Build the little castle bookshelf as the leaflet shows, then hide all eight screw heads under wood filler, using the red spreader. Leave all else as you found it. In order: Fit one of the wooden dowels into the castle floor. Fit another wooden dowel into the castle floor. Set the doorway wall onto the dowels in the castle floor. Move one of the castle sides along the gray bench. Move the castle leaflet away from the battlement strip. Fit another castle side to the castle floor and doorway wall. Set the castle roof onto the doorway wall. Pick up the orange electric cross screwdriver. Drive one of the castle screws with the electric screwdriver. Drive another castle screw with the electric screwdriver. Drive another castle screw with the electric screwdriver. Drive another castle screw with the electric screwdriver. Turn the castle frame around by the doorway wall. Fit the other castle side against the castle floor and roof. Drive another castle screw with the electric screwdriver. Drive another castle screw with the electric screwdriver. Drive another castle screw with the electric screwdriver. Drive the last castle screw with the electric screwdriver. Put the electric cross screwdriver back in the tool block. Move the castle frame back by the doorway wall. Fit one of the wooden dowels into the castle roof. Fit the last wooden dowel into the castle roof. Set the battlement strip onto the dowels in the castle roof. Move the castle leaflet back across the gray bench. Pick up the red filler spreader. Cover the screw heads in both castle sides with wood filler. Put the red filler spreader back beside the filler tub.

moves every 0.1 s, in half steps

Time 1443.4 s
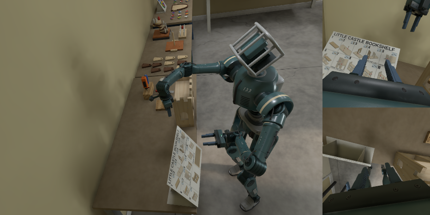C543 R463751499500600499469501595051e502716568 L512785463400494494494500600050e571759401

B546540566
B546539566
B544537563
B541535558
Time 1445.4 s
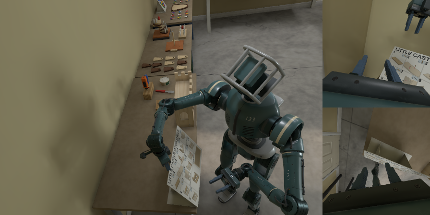C543 R459753412510600501461503592051e467716482 L516785390409494459459500591050e595759350

R508510533505550483500e489510532
R508512535507550483500
R508512533507550481500
R508510533505552481500
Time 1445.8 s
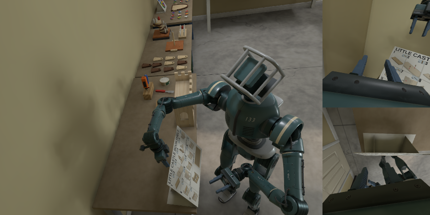C543 R461755419524597499498502600051e465719489 L516785390409494459459500591050e595759349

R508510533505552483500
R507510531507550483500
R507512531507550483500
R507510531507552483500e495510552
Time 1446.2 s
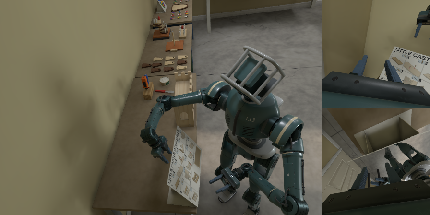C543 R462757426534594492535495593051e463723499 L516785390409494459459500591050e595759349

R507510531505552481500
R505510532505550481500
R505510530507550483500
R505510530507550483500
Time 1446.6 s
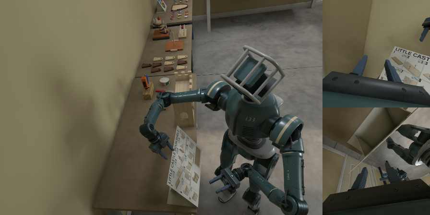C543 R464759432542589481566484573051e462726511 L516785390409494459459500591050e595759350

R505510530505550483500
R505510530505550481500
R503510530507552481500
R503510530507552483500
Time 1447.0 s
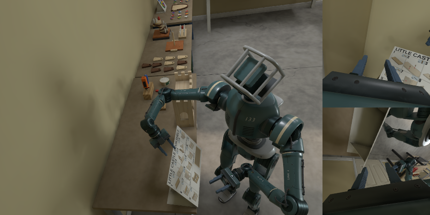C543 R464762439544584468586471543051e464729524 L516785390409494459459500591050e595759350

R503510530507550483500
R503510530505550483500
R501510530505550483500
R501510530505550483500
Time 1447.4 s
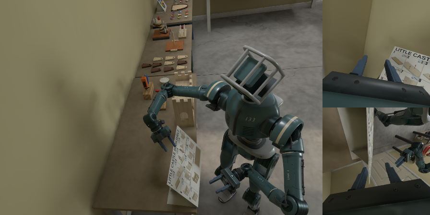C543 R465764445540580456591458507051e468730537 L516785390409494459459500591050e595759350

R501510528505548483500
R499508520506536487500
R498504514505524491500
R499502506501512496500
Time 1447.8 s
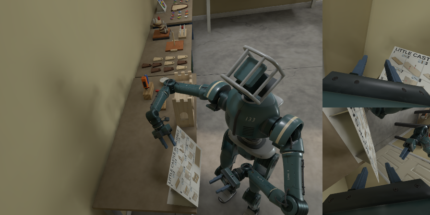C543 R465765449536578449586451484051e473730546 L516785390409494459459500591050e595759350

hold
hold
hold
R503520495
R509540490
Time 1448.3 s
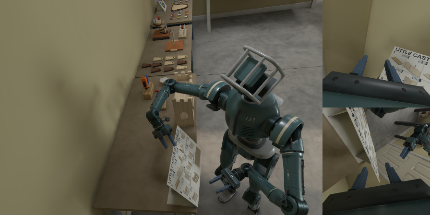C543 R465766449535578448586451484051e473730546 L516785390409494459459500591050e595759350

R511556484e497508494
R513562482
R513558484
R510546486
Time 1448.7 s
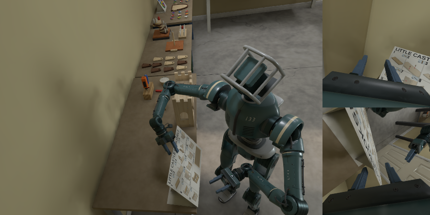C543 R468779445536578449586451484051e472733544 L516785390409494459459500591050e595759350

R507532491
R503518495
R502508498
hold
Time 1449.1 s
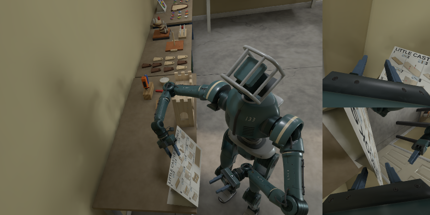C543 R469784444536578449586451484051e472734543 L516785390409494459459500591050e595759350

hold
R500500500500500498460
R500500500500500498460
R500500500500500500460
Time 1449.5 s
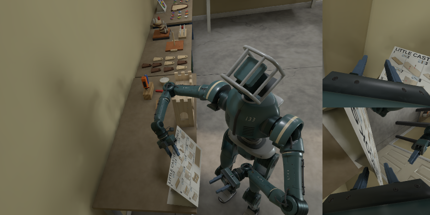C543 R469784444536578448585450484039e472734543 L516785390409494459459500591050e595759350

R500500500500500500461
hold
hold
hold
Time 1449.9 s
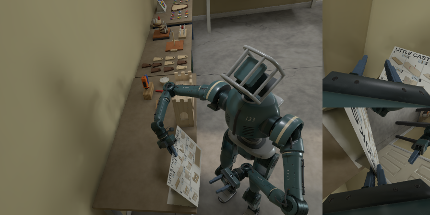C543 R469784444536578448585450484003e472734543 L516785390409494459459500591050e595759350

hold
hold
hold
R500488500
R498474500
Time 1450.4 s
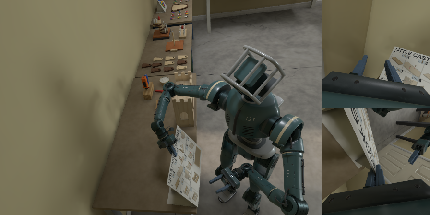C543 R469783444536578449585450484003e472734543 L516785390409494459459500591050e595759350

R494454501
R485444505
R458456513498498500500
R430476520498496500500
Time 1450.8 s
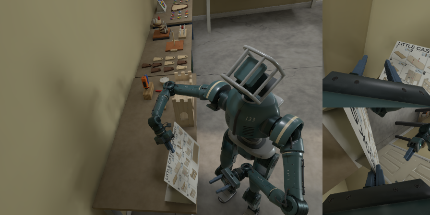C543 R464774446536578449586451485003e471732543 L516784390409494459459500591050e595759350

R411494525500494498500
R401500529500494500500e487500474
R399502529498496500500e484494468
R401502529498496500500e483498460
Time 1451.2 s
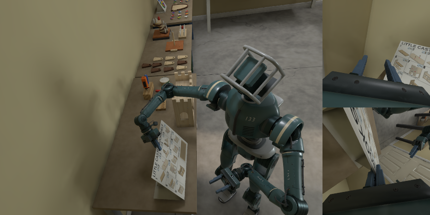C543 R444773452539578450586450489003e469732538 L516785390409494459459500591050e595759350

R403504529500496500500
R409504526500496502500
R430502520500498502500
R456500514500498500500
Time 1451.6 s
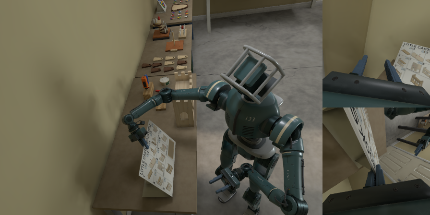C543 R426774457540578452587451492003e465732527 L516785390409494459459500591050e595759350

R479500508
hold
hold
hold
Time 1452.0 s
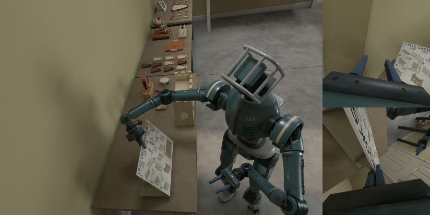C543 R423774458540578452587451493003e464732524 L516785390409494459459500591050e595759350

R500524500
R500546500
R500546500
R500530500
